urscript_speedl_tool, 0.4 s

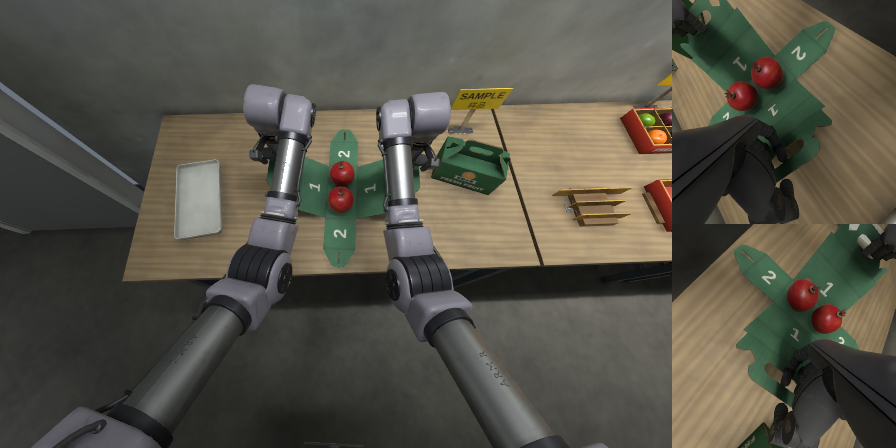R 218 622 392, 64 77 7, -77 63 12, 11, tips 16 27 108, 22 63 108, 5 44 75, -11 40 67, -27 37 60. L -178 622 413, -62 77 13, -78 -62 -4, 11, tips 16 -27 108, 22 -63 109, 5 -43 74, -11 -40 66, -27 -37 60. Base. Head 3 69. Camera 744, 0 93 36, 100 0 0

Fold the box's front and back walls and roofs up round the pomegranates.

speedl(in_tool([-0.002, 0.011, -0.028, -0.01, 0.01, 0.00]), a=5) # right
rq_move(225) # right
set_thumb([0.000, 0.000, 0.000]) # right
set_index([0.000, 0.003, 0.003]) # right
set_middle([0.000, 0.000, 0.000]) # right
set_ring([0.000, 0.000, 0.000]) # right
set_little([0.000, 0.000, 0.000]) # right
speedl(in_tool([-0.001, -0.010, -0.029, 0.00, 0.00, 0.00]), a=5) # left
rq_move(225) # left
set_thumb([0.000, 0.000, 0.000]) # left
set_index([0.000, -0.008, 0.005]) # left
set_middle([0.000, 0.000, 0.000]) # left
set_ring([0.000, 0.000, 0.000]) # left
set_little([0.000, 0.000, 0.000]) # left
set_base([0.000, 0.000, 0.000])
set_head([0.00, 0.00])
